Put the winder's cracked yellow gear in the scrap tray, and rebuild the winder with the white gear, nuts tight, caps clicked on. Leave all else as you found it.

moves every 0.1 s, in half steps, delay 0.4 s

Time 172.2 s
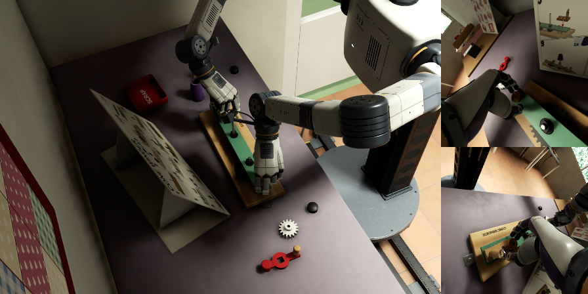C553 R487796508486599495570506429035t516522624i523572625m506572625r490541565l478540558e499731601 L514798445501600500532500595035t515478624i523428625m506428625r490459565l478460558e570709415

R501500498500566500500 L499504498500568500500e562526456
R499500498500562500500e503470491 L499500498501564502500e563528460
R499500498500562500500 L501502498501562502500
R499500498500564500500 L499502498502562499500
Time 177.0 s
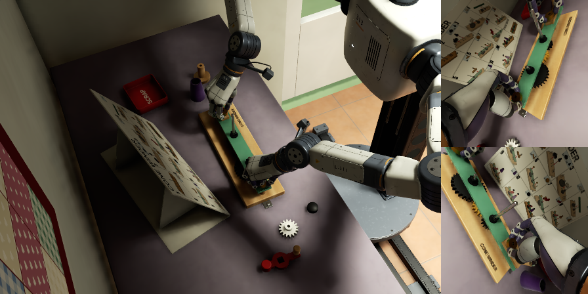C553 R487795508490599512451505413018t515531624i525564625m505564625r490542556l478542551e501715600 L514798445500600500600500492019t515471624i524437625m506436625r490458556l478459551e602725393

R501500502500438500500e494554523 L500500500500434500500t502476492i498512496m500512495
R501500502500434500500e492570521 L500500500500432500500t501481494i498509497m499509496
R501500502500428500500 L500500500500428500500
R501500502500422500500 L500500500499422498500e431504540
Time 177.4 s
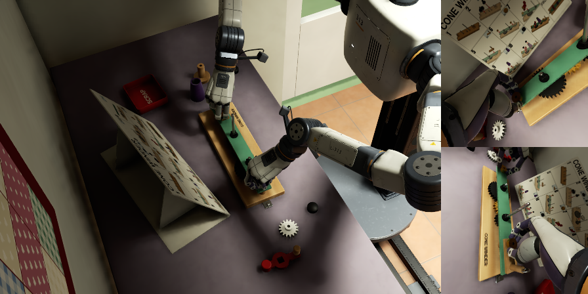C553 R487795508486599506499506400018t515531624i525564625m505564625r490543556l478542551e503714604 L514798445500600500591500542019t516471624i524438625m507437625r490457555l478458551e593726396

R501500502500414500500 L500500500499412498500
R501500502500400500500 L500500500500398500500e426514552
R499500502500388500500 L500500500500388500500e425488563
R499500502500386500500 L502500499499384498500t503480494i499510497m500510496e430454572
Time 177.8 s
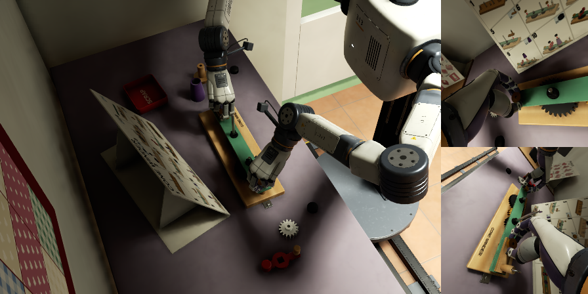C553 R487795508485599499542505409018t515531624i525564625m505564625r490543556l478542551e501727606 L514798445500600500562500578019t515471624i523438625m506437625r490457555l478458551e581727402

R499500502500396500500 L502500499499394498500t503477492i499511496m500512495e442446570
R501500502500422500500 L500500500500420500500t503474491i498513496m500513495e466466546
R501500502501444502500 L500500500500442500500t503473490e478480532
R501500502502452501500 L501500502500450500500m499514494e484488524
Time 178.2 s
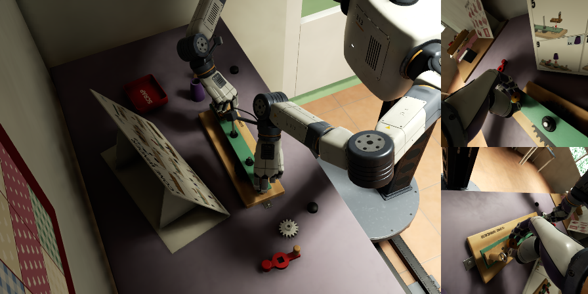C553 R487795508490599489593505463018t515531624i525564625m505564625r490543556l478542551e497734593 L514798445500600500489500599019t515471624i524438625m506437625r490457555l478458551e566724414

R501500502502452501500 L501500502500452500500t504480494i498509497m499511496e485476527
R501500502502452501500 L503502503501454498500t503482494m500510496e479428563
R501500502501452502500 L502500501502454499500t503479493i498511496m500511495e474402594
R501500502500462500500 L501498502501460502500t502480494i498510497m500510496e481428581
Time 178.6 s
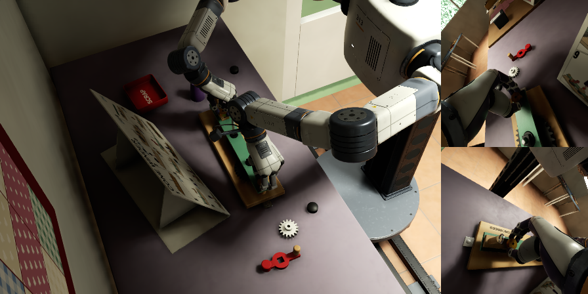C553 R487795508497599485599505514018t515530624i524563625m505563625r490543556l478542551e496735582 L514798445500600499439500579019t515471624i524438625m506437625r490457555l478458551e560719422

R501500502501480502500 L500500500501478502500t502481494i498509497m499509496
L500500500t502480494i498510497m499510496
Lt503478492i498512496m499512495
Lt502481494i499510497m500510496
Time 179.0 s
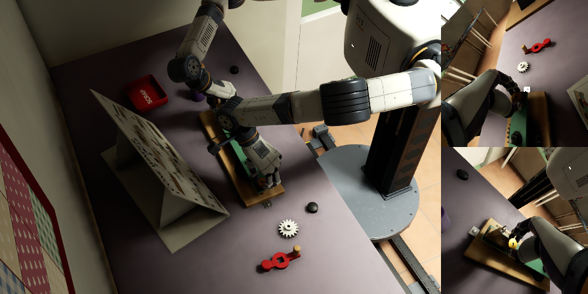C553 R487795508502599485591505541018t515530624i524563625m505563625r490543556l478542551e496734574 L514798445500600499420500560019t516471624i524438625m506437625r490457555l478458551e556704437

Rt501516495i498493498m500493497 Lt501490497i499505498m500505498
Rt500502500i500499500m500499500 L501500502t500499500i500501500m500501500
R501500502500502500500t500498500i500502500m500502500 Lt500502500i500498500m500498500
R498500501500504500500t500497500i500504500m500504500 L501500502500502500500t500504500i500496500m500496500
R498500501500510500500t500494500i500508500m500508500r500499502l500499501 L501500502500510500500t500507500i499492500m500493500r500501502l500501501e502502493
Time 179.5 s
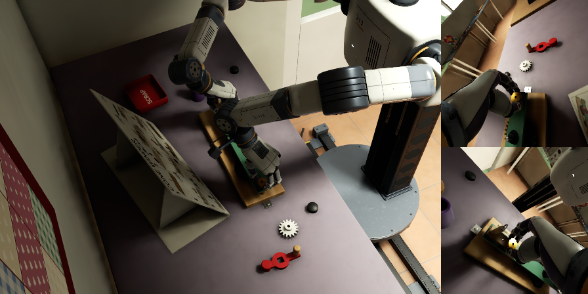C553 R487795508502599485590505544019t515530624i524563625m505563625r490543556l478542551e496734574 L514798445500600500418500557019t515471624i524437625m506436625r490457555l478458551e555703438

R500500500500518500500t500494500i500508501m500508500r500498504l500498504 L500500500500520500500i500492500r500502504l500501503e504508484
R502500499500534500500t500496500i500504501m501504500r500499503l501497504 L499500498499534498500t500503500i500496500r500503505e508514472
R502500499501554502500t500499500i499501500r500499506l501499505 L500500500500554500500r500501506l501501505e514518462
R502500501501574502500 L500500500500576500500t500499500e523518451
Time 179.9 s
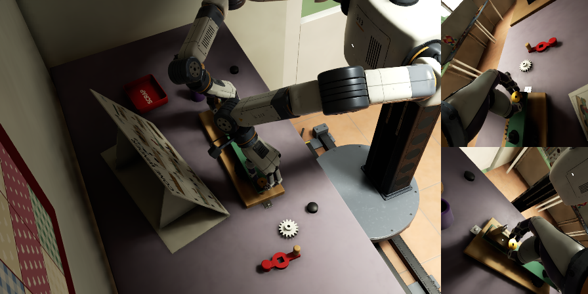C553 R487795508501599485592505539031t515524625i524569625m505570626r490542557l478541552e496734574 L514798445500600500421500561032t515477624i523431626m506430625r490457557l478459551e556703437

R502500501500592500500r500499504l500500503 L502500499500596500500r500500504l500500503e531506451
R502500501498604501500 L500500500500608500500l500500502e539508442
R502498499498608501500r500500502l500500502 L501498502499610502500m501500500r500500502l500501502e549514433
R503498497498610501500 L500500500501610502500l500500501
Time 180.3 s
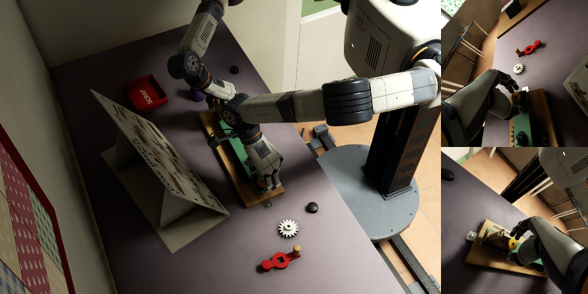C553 R487796508494599487600506497035t514522625i524572625m506572625r490541563l479539557e496734582 L514798445501600500456500590035t515478624i523428626m506428625r490459563l479460557e559707430

R503500497498610501500e521468569 L500500500500610500500r500500501l501500501e570514427
R501500498498602501500e520444546 L502500499500604500500
R501498498498586501500 L502500499501588502500e574528434
R501498498498574501500 L501500498501576502500
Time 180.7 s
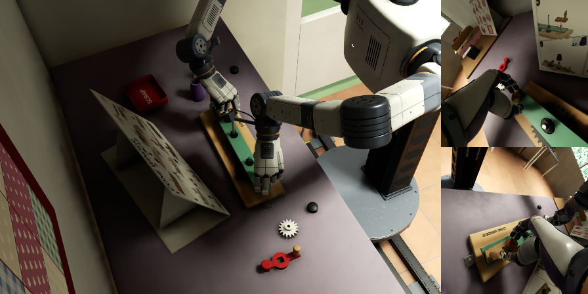C553 R487796508486599494576506435035t515522625i523572625m506572625r490540565l478539559e499732600 L514798445500600500524500597035t515478624i523428626m506428625r490459565l478461559e568708417

R501498498498568501500 L499502496501570502500e562524456
R499500498498566499500e505468494 L499502498500566500500e562530458
R499500498499564498500e500492494 L501502498500566500500
R500502500502564499500 L499500498500564500500
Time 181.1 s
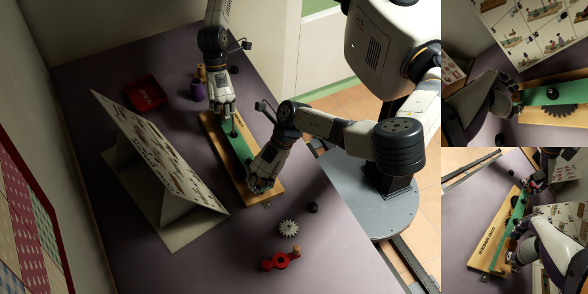C553 R487795508485599503520506402035t515522625i523572625m506572625r490540566l478539559e502720606 L514798445500600500579500561035t515478624i523428626m507428625r490459566l479461559e583713404

R499500498501566502500 L499502498502564499500
R497498497499566502500 L499500498502566499500
R497500497498564501500 L501502498502566499500e520478498
R498500499500562500500 L499500498502562499500
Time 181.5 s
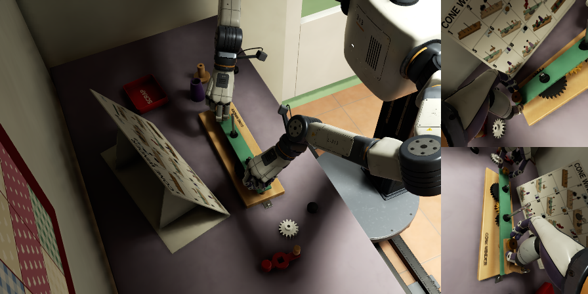C553 R487796508488599509475506403035t515522625i523572625m506572625r490540566l478539559e502716604 L514798445500600499599500517035t515478624i523428626m507428625r490459566l479461559e595717397

R499500498500556500500 L498500499500556500500e502492501
R499500498500554500500 L497500497501554502500e507534489
R499500498500552500500 L499500498500554500500e514564479
R499500498502552499500 L501500498500556500500e505574484
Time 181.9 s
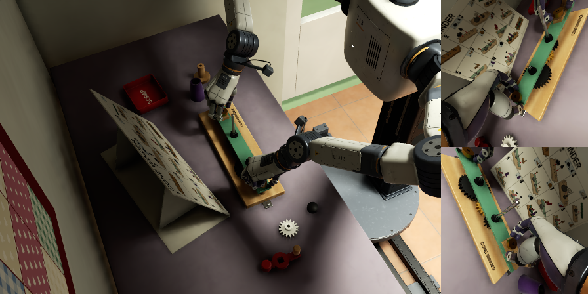C553 R487795508493599513434505425035t515522625i523572625m506572625r490540566l478539559e500717599 L514798445501600500596499471035t515478624i523428626m507428625r490459566l479461559e599713397

R498500499502562499500 L500502500500566500500e497586489
R498502501500574500500 L500502500500578500500e484590496
R498502499500584500500 L499502498500588500500
R498502501502596499500e498510423 L500500500500600500500
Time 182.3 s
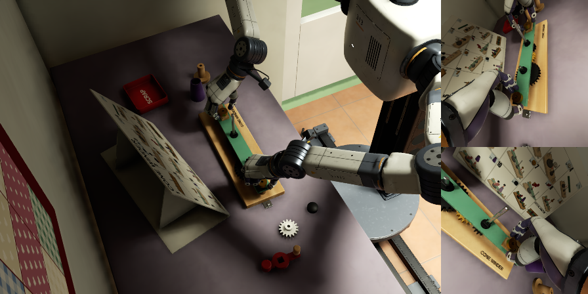C553 R487795508498599514411505456035t515522625i523572625m506572625r490540566l478539559e499717590 L514798445500600500577499436035t515478624i523428626m507428625r490460566l479461559e600723394

R496498501502594499500 L498498501500598500500
R498500501500576500500 L499500502500578500500
R500500500500550500500 L499500502500552500500
R501500502
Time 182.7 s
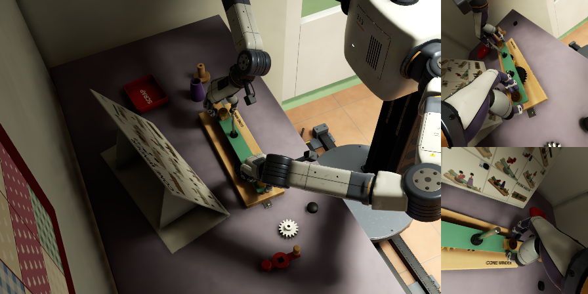C553 R487795508507599512401505515035t515522625i523572625m506572625r490540566l478539559e497718576 L514798444500600500525500403035t515478624i523428626m507428625r490460566l479461559e593737395

R500498500502506499500
hold
hold
L499500498500502500500
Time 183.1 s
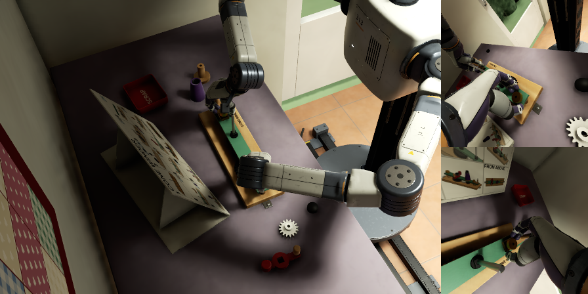C553 R487795508511599509414505551035t515522625i523572625m506572625r490540566l478539559e497721569 L514798445500600500485500401035t515478624i523428626m507428625r490460566l479461559e584740400

Rt500506500i500496500m500495500 Lt500496500i500505500m500505500
L500500500500500500500
R500500500t500506500i500495500m500495500 Lt500496500i500506500m500505500
Rt500505500i500495500m500495500 Lt500497500i500506500m500505500
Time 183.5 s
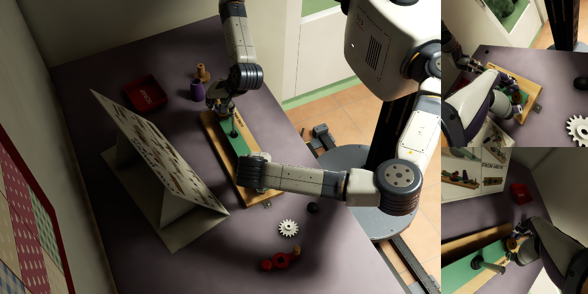C553 R487795508512599510415505552035t515522625i523572625m506572625r490540566l478539559e497721569 L514798445500600500484500401035t515478624i523428626m507428625r490460566l479461559e583739400

Rt500505500i500495500m500495500 Lt500497500i500506500m500505500
R500500500498498501500t501500500i501500500m500494500 L500500500500498500500t500497500i500501499m500501499
Rt501506498i500498499m500498499 Li500504499m499503499
R500502500500496500500t502517495i499493498m499494497r500500498l501500498 L499500498500496500500t501486496i499509497m499507497r500500498l500500499
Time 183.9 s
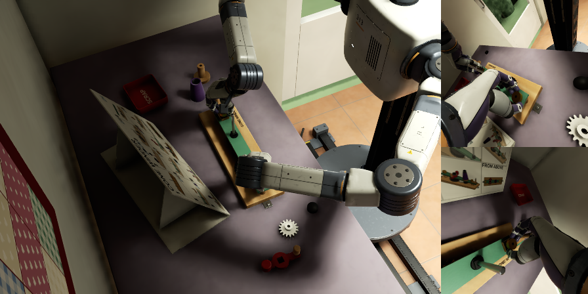C553 R487795508512599510415505552023t515528625i524566625m506566626r490540566l478539559e497721569 L514798445500600500484500401024t515473624i523434626m507434626r490460566l479461559e583740400

R500502500500490500500t502522492i498490497m499492495r500500497 L499500498500490500500t502477492i498514496m499513495r500500497l500500497
R500500500500478500500t502521493l501500497 L499500498500476500500t503473490i497516495m500513495e518492490
R500500500500460500500i498489497m500491496r500500497 L500500500500460500500i497517494m500514494r500500497l501500497
R500500500500430500500t501521493l500500498 L500500500498428501500r500500497
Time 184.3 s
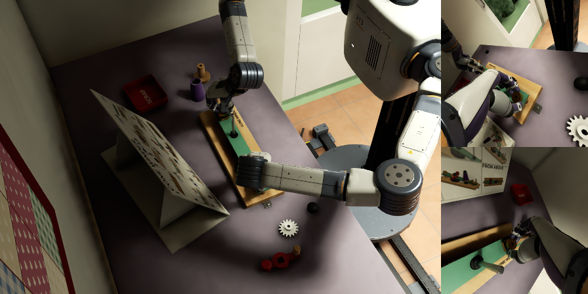C553 R487795508511599509414505550021t515529624i524565625m506564626r490540565l479539559e497721569 L514798445500600500486500401021t515472624i524436626m506436625r490459566l479461559e584740400

R502500499500406500500t501523493i499488497r499500497l500500498e505486565 L501500498498402501500l500499498e574478467
R502498499500406500500t502526491i499487496m500490496r499500497l500500498 L501500498500402500500r500500497l500500498
R502498499500418500500t503528489i498486495m500489495l500501498 L501500498502414501500e548460485
R502500499500426500500m500488495r500501497l500501498e507496563 L499500498502422501500t504474490r500499497l500499498
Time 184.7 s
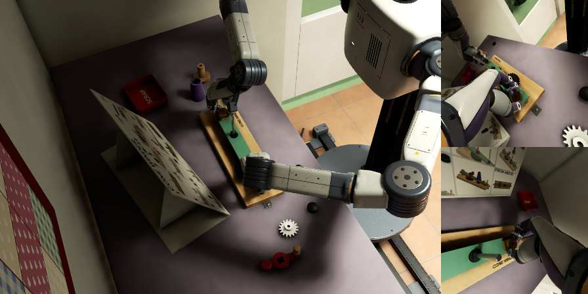C553 R487796508508599512403505522019t515530624i523565625m506563624r491540562l479539556e497719574 L514798445500600499517499401019t515471624i524437626m507437625r490460562l479461555e591738396

R502500499500432500500l500501498 L502500499501430502500e524462495
R502500499500436500500l500501498 L500500500500436500500
R502500499498440499500 L502500499500436500500m499513495r499499498l500499499e501468504
R502500499498440499500t502527489r500501499l500501499 L502500499500436500500
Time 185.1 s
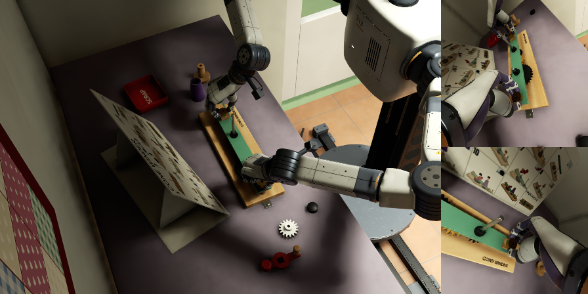C553 R487795508498599515411505455018t515531624i524565625m507563625r490541558l478540553e499717588 L514798445500600500577500436019t515471624i524437626m507438625r490459558l479460553e601730393

R502500501500434500500e513496542 L501500502499432498500
R504500501502428499500e514480531 L500500500500426500500
R504500501501424498500r500502499 L500500500500422500500
R502500501499428498500e508486514 L500500500500424500500
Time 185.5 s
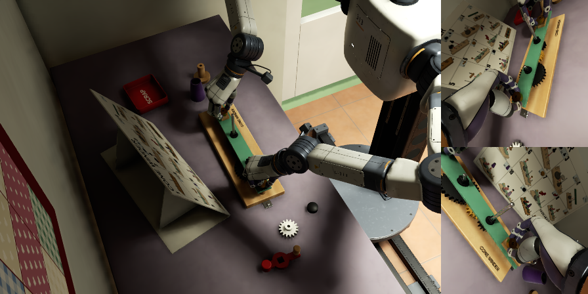C553 R487795508493599513435505424018t515531624i523565625m507563625r490541557l478541551e500718599 L514798445500600500596500472019t514470624i524437626m507437625r490458556l478458551e602724393

R502500501498434501500 L500500500500430500500
R502500501498436501500e498540520 L500500500500432500500
R501500502500434500500 L500500500499432498500
R501500502500428500500 L500500500499428498500e432500537
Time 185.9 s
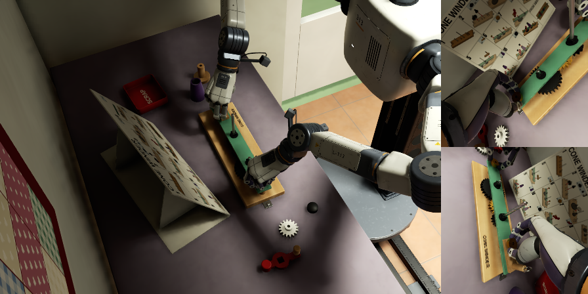C553 R487795508487599507487505401018t514531624i523565625m507563625r490543556l478542551e503715604 L514798445500600500595500531019t515471624i524437625m507438625r490458556l478458551e596726395

R502500501500424500500 L500500500500424500500t505473490r500499499
R501500504500418500500 L500500500500414500500
R501500504502402499500 L498500501499400498500e425514550
R499500502502390499500t505527490 L499500502499388498500e421490564
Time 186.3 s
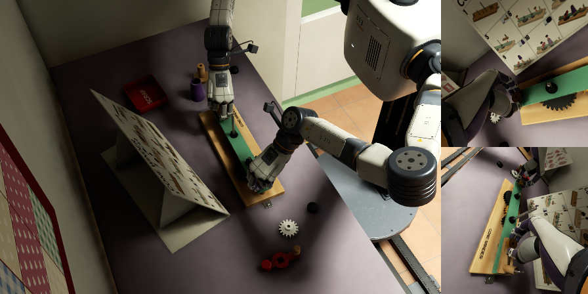C553 R487795508485599501528505404018t514531624i523565625m507563625r490544556l478542551e502723607 L514798445500600500574500568019t515471624i524437625m507438625r490458556l478458551e585727400

R499500502500386500500 L499502502499384498500e428454572
R501500502500396500500 L498500501499392498500e443446567
R501500502502420499500 L498500501501416498500e463464549
R501500502502440501500 L498500501502436499500e477476534
